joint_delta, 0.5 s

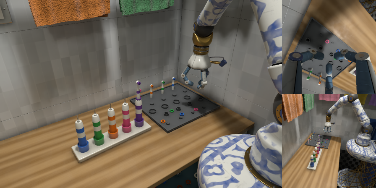R joints 13 32 -12 103 8 47 -125, 487 -173 135, -1 0 -100, -10 99 0, 28, tips 0 -22 132, 19 11 133, -19 11 132. Torso joints 578. Base. Camera -53 477 567, 72 -48 -50, -56 -83 -2

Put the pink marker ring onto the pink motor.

R536604530510515381474501t500500500i500500500m500500500
